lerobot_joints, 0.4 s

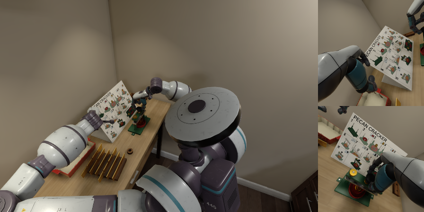R joints 78 59 -42 119 63 -77 26, 693 -251 183, 2 0 -100, 93 38 2, 15, tips 10 34 153, 34 82 155, 9 56 87. L joints 119 52 -92 123 43 -56 59, 731 80 233, 33 -7 -94, -84 43 -32, 23, tips 24 -28 133, 25 -89 136, 9 -54 93. Torso joints 453. Base. Camera -61 406 1011, 51 -59 -63, -73 -68 6
{"right_j1.pos": 77.9, "right_j2.pos": 59.1, "right_j3.pos": -42.0, "right_j4.pos": 118.7, "right_j5.pos": 62.6, "right_j6.pos": -76.7, "right_j7.pos": 26.3, "right_grip.pos": 12, "right_thumb_x.pos": 10.5, "right_thumb_y.pos": 33.8, "right_thumb_z.pos": 153.5, "right_index_x.pos": 33.7, "right_index_y.pos": 81.7, "right_index_z.pos": 154.5, "right_middle_x.pos": 8.8, "right_middle_y.pos": 56.1, "right_middle_z.pos": 86.6, "left_j1.pos": 119.2, "left_j2.pos": 52.3, "left_j3.pos": -92.3, "left_j4.pos": 123.0, "left_j5.pos": 43.3, "left_j6.pos": -56.2, "left_j7.pos": 58.7, "left_grip.pos": 19, "left_thumb_x.pos": 24.1, "left_thumb_y.pos": -27.9, "left_thumb_z.pos": 132.9, "left_index_x.pos": 24.8, "left_index_y.pos": -88.7, "left_index_z.pos": 135.5, "left_middle_x.pos": 8.6, "left_middle_y.pos": -54.3, "left_middle_z.pos": 92.6, "t1.pos": 452.7, "forward.pos": 0.0, "left.pos": 0.0, "turn_left.pos": 0.0}

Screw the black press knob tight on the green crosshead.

{"right_j1.pos": 78.0, "right_j2.pos": 59.0, "right_j3.pos": -42.0, "right_j4.pos": 118.9, "right_j5.pos": 62.6, "right_j6.pos": -76.9, "right_j7.pos": 26.4, "right_grip.pos": 4, "right_thumb_x.pos": 21.8, "right_thumb_y.pos": 30.8, "right_thumb_z.pos": 152.5, "right_index_x.pos": 22.5, "right_index_y.pos": 86.2, "right_index_z.pos": 154.4, "right_middle_x.pos": 8.8, "right_middle_y.pos": 56.1, "right_middle_z.pos": 85.8, "left_j1.pos": 119.2, "left_j2.pos": 52.4, "left_j3.pos": -92.3, "left_j4.pos": 123.1, "left_j5.pos": 43.3, "left_j6.pos": -56.2, "left_j7.pos": 58.7, "left_grip.pos": 19, "left_thumb_x.pos": 24.2, "left_thumb_y.pos": -28.0, "left_thumb_z.pos": 132.9, "left_index_x.pos": 24.7, "left_index_y.pos": -89.4, "left_index_z.pos": 135.4, "left_middle_x.pos": 8.6, "left_middle_y.pos": -54.5, "left_middle_z.pos": 92.2, "t1.pos": 452.8, "forward.pos": -0.1, "left.pos": 0.0, "turn_left.pos": 0.0}
